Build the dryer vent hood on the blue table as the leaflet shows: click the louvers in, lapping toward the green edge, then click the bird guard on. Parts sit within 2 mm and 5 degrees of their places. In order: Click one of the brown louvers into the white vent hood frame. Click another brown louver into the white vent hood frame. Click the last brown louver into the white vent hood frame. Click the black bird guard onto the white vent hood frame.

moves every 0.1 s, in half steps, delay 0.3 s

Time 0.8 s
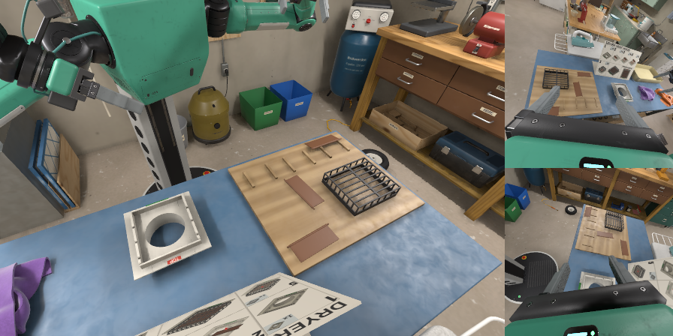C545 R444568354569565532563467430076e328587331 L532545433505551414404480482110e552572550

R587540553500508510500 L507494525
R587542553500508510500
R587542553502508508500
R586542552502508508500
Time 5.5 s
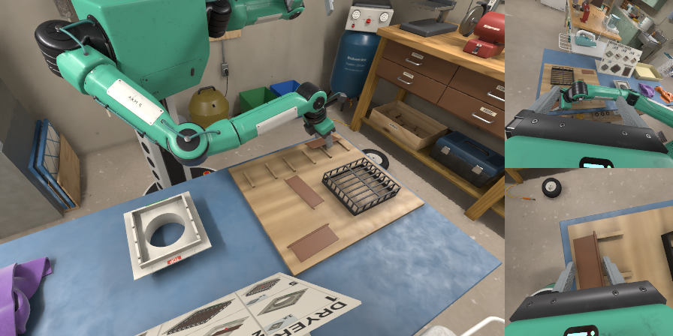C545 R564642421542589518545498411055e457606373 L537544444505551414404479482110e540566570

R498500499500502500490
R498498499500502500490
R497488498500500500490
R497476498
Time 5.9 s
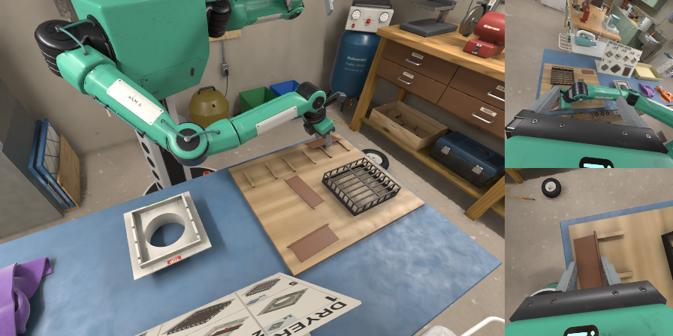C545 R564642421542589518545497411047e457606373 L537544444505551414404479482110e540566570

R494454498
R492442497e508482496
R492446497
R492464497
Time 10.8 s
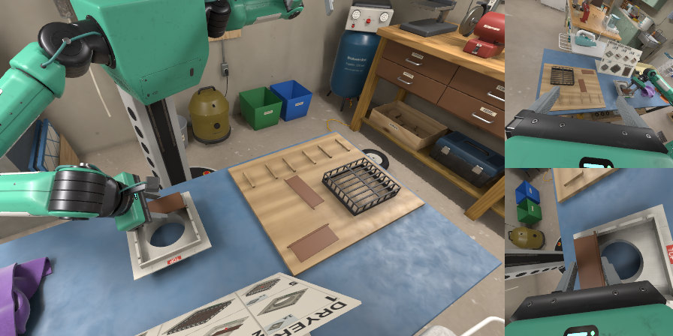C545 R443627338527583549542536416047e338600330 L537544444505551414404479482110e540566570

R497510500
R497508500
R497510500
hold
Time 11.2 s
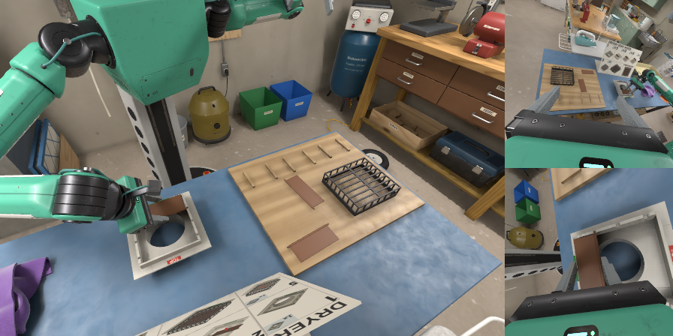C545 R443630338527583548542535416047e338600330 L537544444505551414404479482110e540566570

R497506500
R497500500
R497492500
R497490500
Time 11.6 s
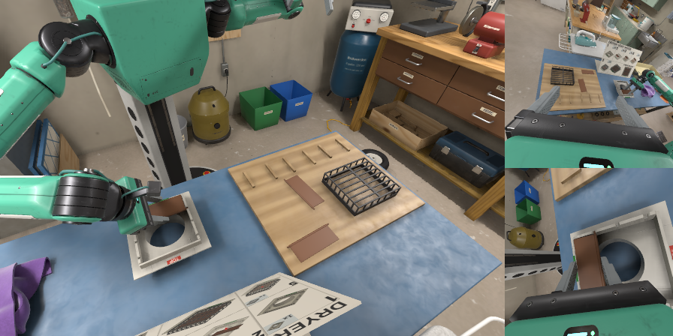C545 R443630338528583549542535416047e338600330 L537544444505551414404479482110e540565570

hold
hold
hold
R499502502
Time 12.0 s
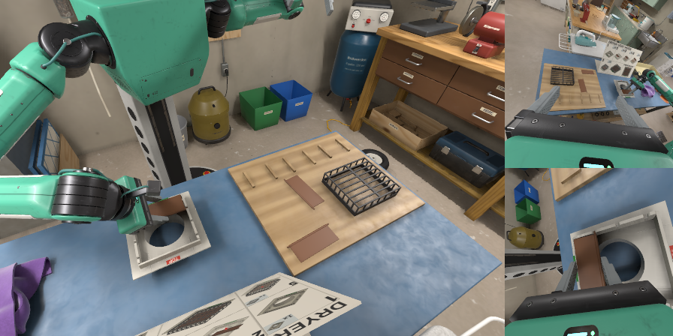C545 R443630337527583548542535416047e338600330 L537544444505551414404479482110e540566570

R499506502501498498514
R499504502501498498508
hold
hold
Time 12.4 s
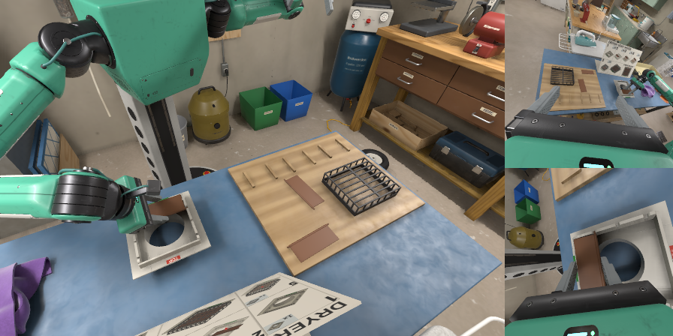C545 R443630338527583548542535416047e338600330 L537544444505551414404479482110e540566570

hold
hold
R503482495
R511466488497500500500
R538454480494500498500
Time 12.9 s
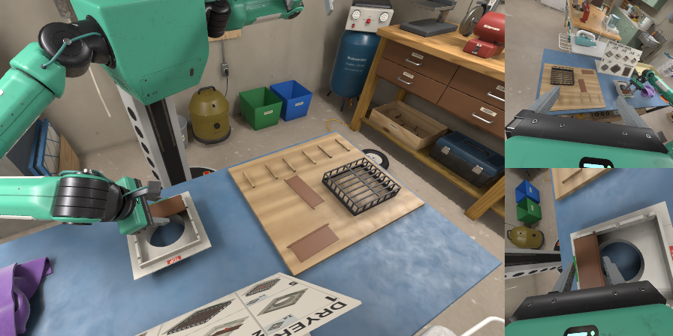C545 R443630338527583549543535417055e338600330 L537544444505551414404479482110e540566570

R568452476491500499521
R592462476490498498500
R604474480488498496500
R609488483488498496500
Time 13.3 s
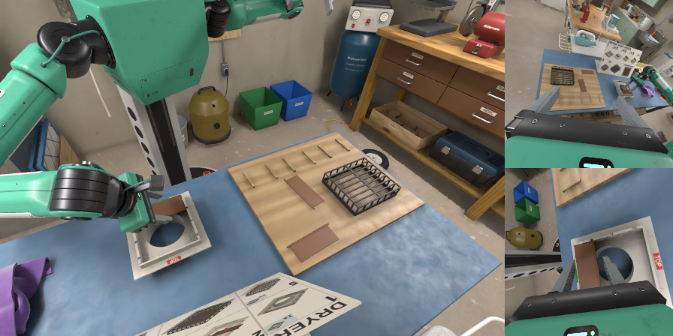C545 R448624334528584547543533416055e343601328 L537544444505551414404480482110e540566570

R608494485488498496500
R608498485486498495500
R608498485486498495500
R610500486486498495500
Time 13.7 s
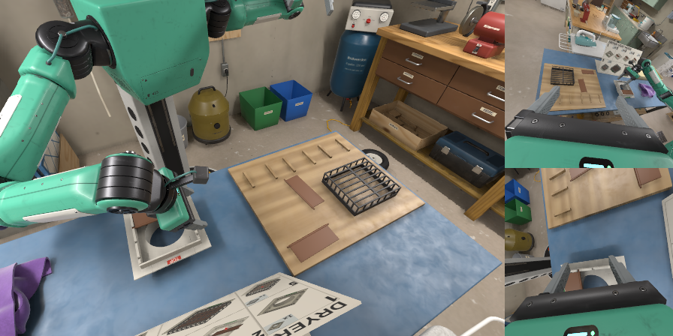C545 R470619330528587541545526414076e366604324 L537544444505551414404479482110e540566570

R611500484486498495500
R609502483486498495500
R609506483487498494500
R606514484487498494500
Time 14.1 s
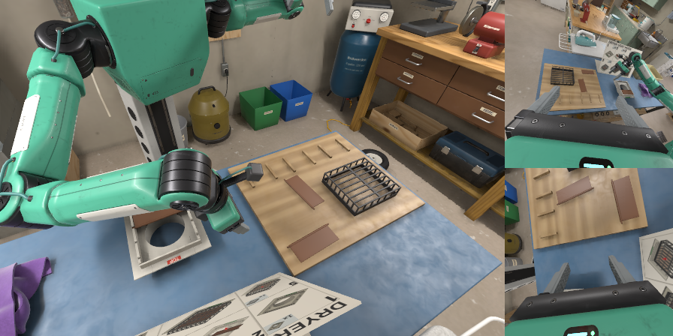C545 R493619327529589534547517413076e388603324 L537544444505551414404479482110e540565570

R606520484486498495500
R602530483486500495500
R592540484489500495500
R565540487491500496500
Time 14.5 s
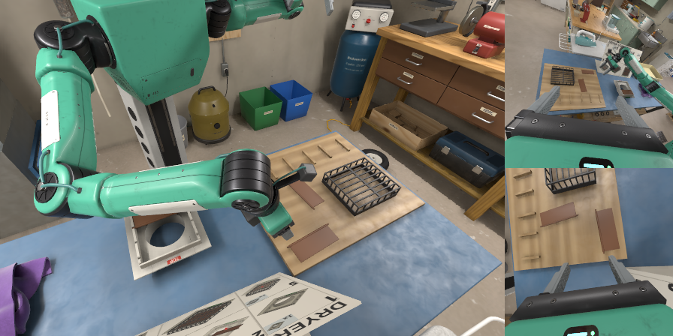C545 R516621324531591527549509413076e409599327 L537544444505551414404479482110e540565570

R537532492492500497500
R515520493495500497500
R502508497
hold
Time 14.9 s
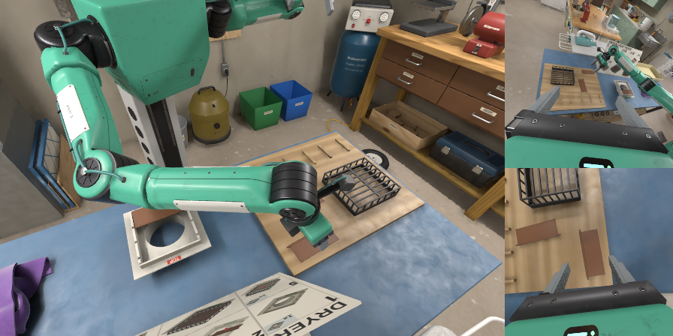C545 R532628321533592522550503413076e426595333 L537544444505551414404479482110e540565570

hold
hold
hold
R496498499
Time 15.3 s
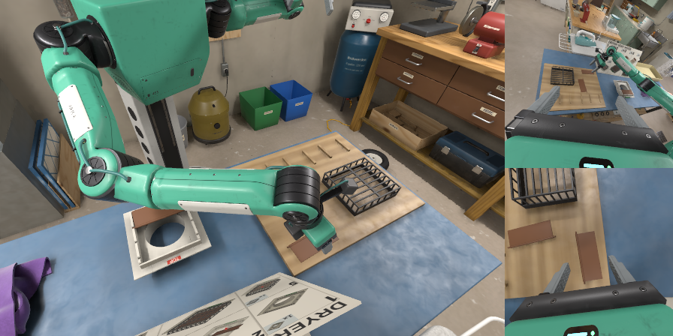C545 R535630321534592520550500413076e427596335 L537544444505551414404479482110e540565570

hold
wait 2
R504510505500500500481
R512522511
R517538514
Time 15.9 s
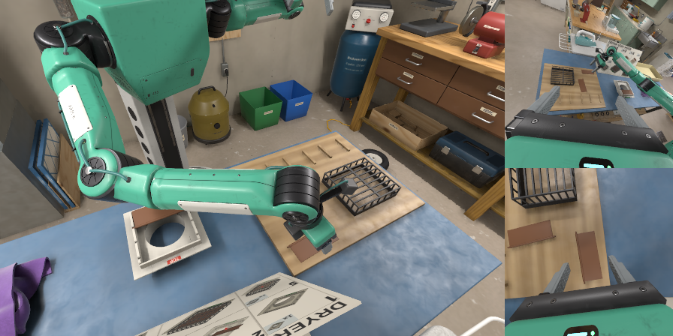C545 R534630321534592520550500413076e427596334 L537544444505551414404479482110e540565570

R516542511
R509538508e513520519
R502526504
R499518502
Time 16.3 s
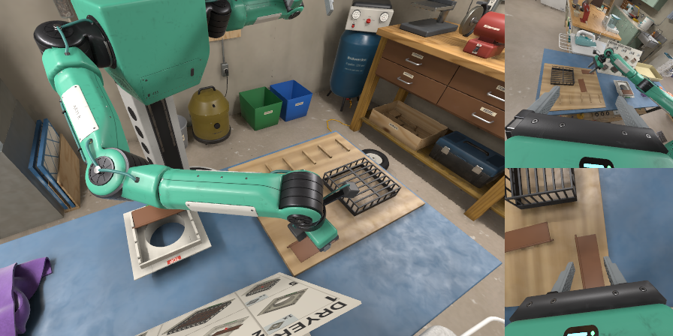C545 R538636323533592520550500413057e429597336 L537544444505551414404479482110e540565570

R497510500
R497504500
hold
R497504500500500500460
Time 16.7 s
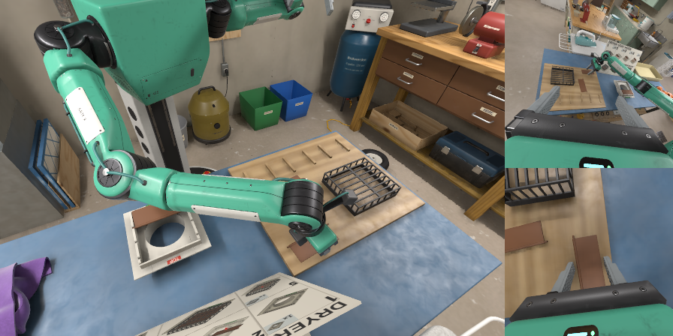C545 R539642323534592520550500413057e431600339 L537544444505551414404479482110e540566570

R497504500500500500460
R498504499498500499460
R496504499498500499490
R496498499500500500490
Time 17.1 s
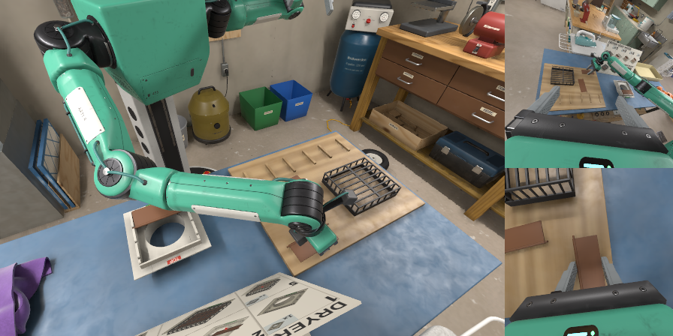C545 R539642324534592520550501413048e431600339 L537544444505551414404479482110e540566570

R496486499500500500490
R496468499
R493446500
R490442500
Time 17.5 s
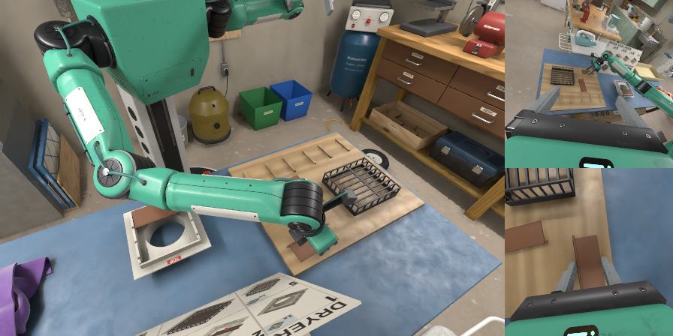C545 R539642323534592520550500414048e431600339 L537544444505551414404479482110e540566570

R489452502
R492472501
hold
hold
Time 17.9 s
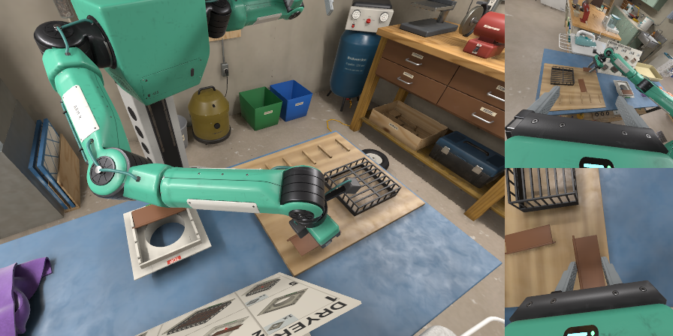C545 R538632323534592519550500413048e430597337 L537544444505551414404479482110e540566570

hold
hold
R492492501500506500500
R487488501500514500500
R477480501498526499500
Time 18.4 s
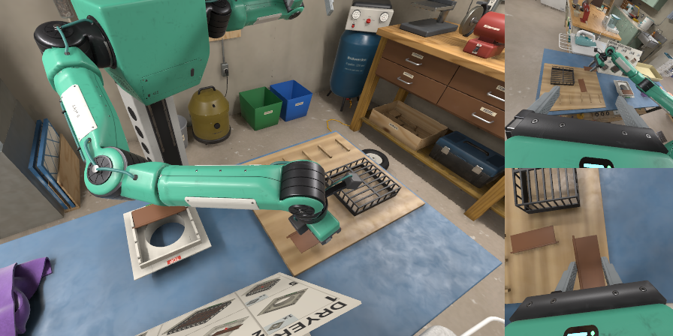C545 R537630323534592520550500414048e429596336 L537544444505551414404479482110e540566570

R470476501498532499500
R466474500498536499500
R464478502498538499500
R462482503498538499500e467518492
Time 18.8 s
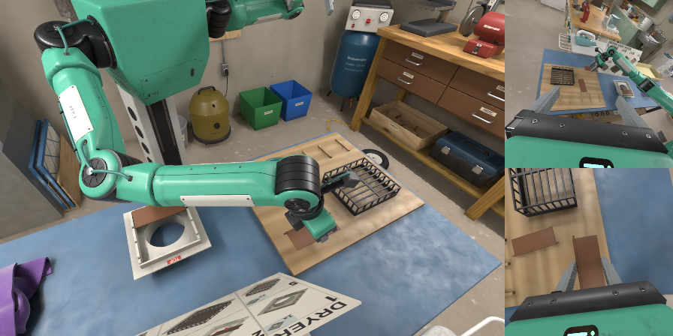C545 R536629323535592517544500410048e426597334 L537544444505551414404479482110e540566570

R460484501498538499500e469516493
R460484501498538499500
R457488502499538502500
R459490503499538502500
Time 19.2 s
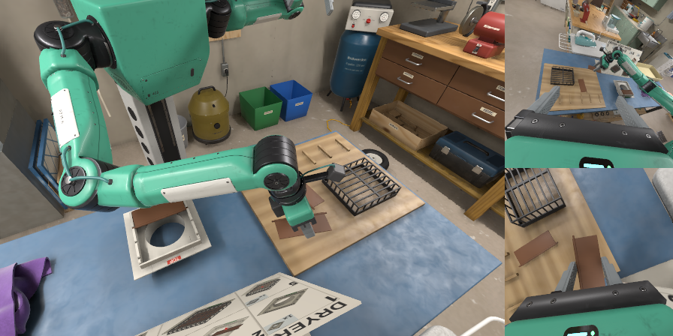C545 R528624324539592504515498401048e418600331 L537544444505551414404479482110e540565570

R460490501498538499500
R457492502498538499500
R456494501499540502500
R457494502499540502500
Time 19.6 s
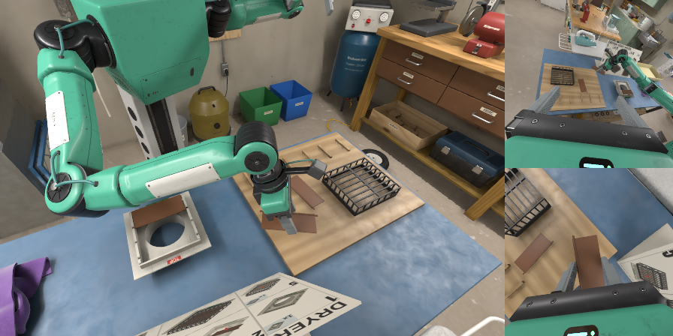C545 R520621324538592492487496401048e411601329 L537544444505551414404479482110e539565570

R458496500499538502500
R458496500499538502500
R457496502499538502500
R457498502497538500500e489492492
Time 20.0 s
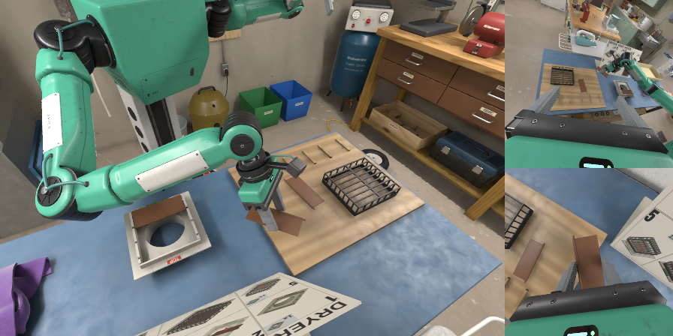C545 R513620324535592482463495407048e406603328 L537544444505551414404479482110e539565570

R457498502498538503500e484472481
R456498501498538503500e484456477
R457498502499538502500e483454479
R456498501499538502500e485454480
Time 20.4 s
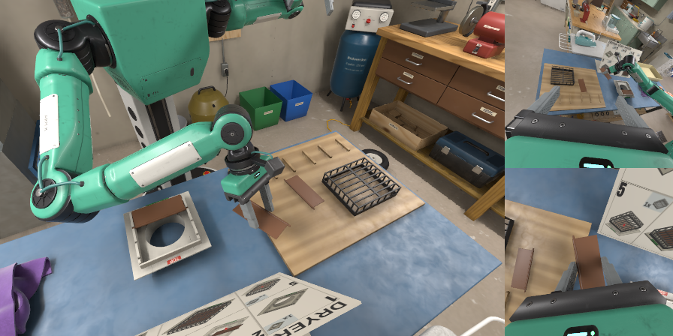C545 R503620325527592470436494423048e403604327 L537544444505551414404479482110e539565570

R456498501500538503500e487452481
R457498502500538503500e490452483
R458498500500538503500e489452485
R457500502500538503500e492452487
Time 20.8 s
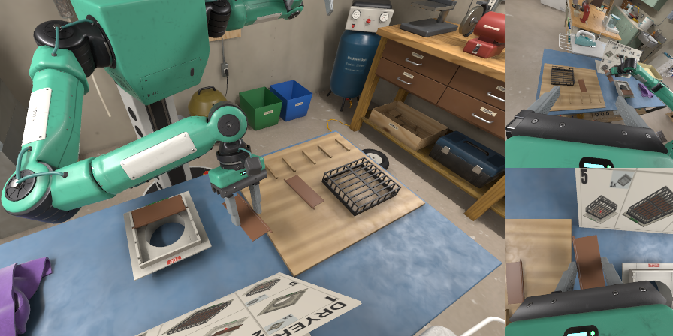C545 R495620325516591463418491444048e399595322 L537544444505551414404479482110e540565570

R457498502500540503500e494452488
R457498502500540503500e491452489
R457498502500538503500e490454490
R456500501500538503500e493452493
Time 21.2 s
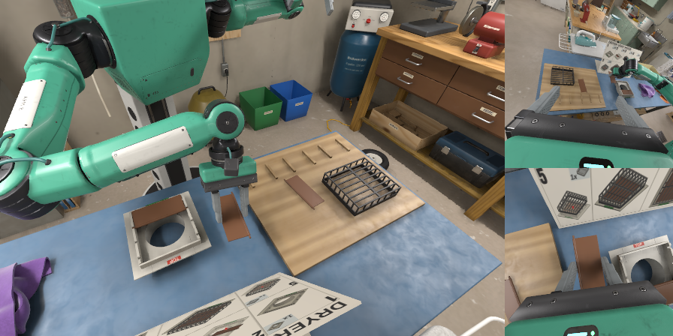C545 R486620325504592460406490469048e397584319 L537544444505551414404479482110e539565570

R456500501500538503500e490454493
R457498502499538502500e492450494
R457498502500538503500e495450497
R458500500502540501500e493454495
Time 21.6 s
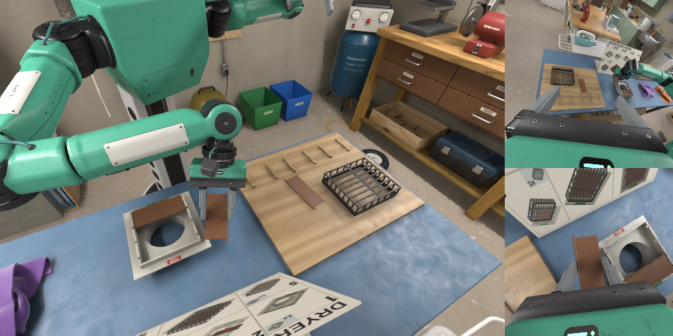C545 R478620325491591461401488496048e395574317 L537544444505551414404479482110e539565570

R458500500502540501500e490454498 Le502496501
R456500501502538501500e490452500
R457500502500538503500e490458500
R457500502500538503500e487464501
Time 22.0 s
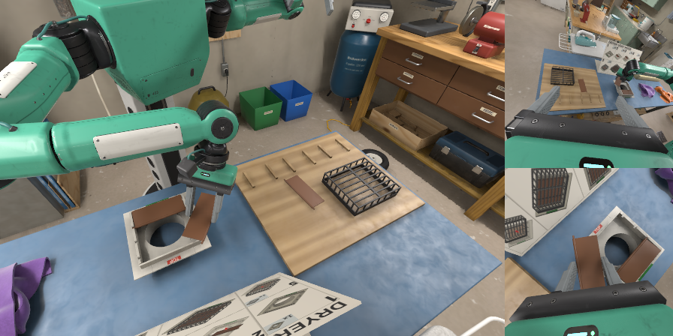C545 R471620326480591464403487520048e393564316 L537544444505551414404479482110e540565570

R457502502503538502500e484468501
R457502502503540502500e481486499
R458502500502540501500e475498497
R457504502502538501500
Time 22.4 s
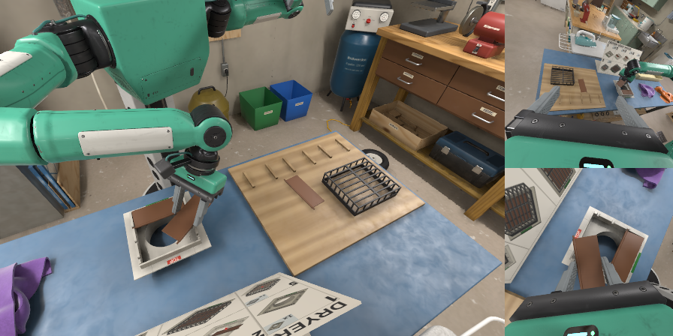C545 R461620326469591473414486550048e390555316 L537544444505551414404479482110e539565570

R457506502502538501500
R459506503500538503500e474496499
R460508501500536503500e477482501
R470506501502528501500
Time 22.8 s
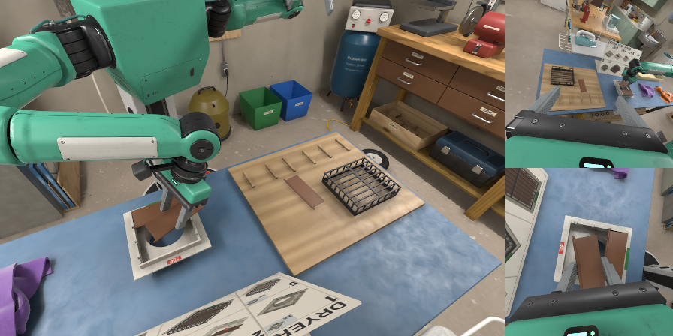C545 R453621326462591484432484571048e384553316 L537544444505551414404479482110e539565570

R480504501502520501500
R489502502
R494500501
hold
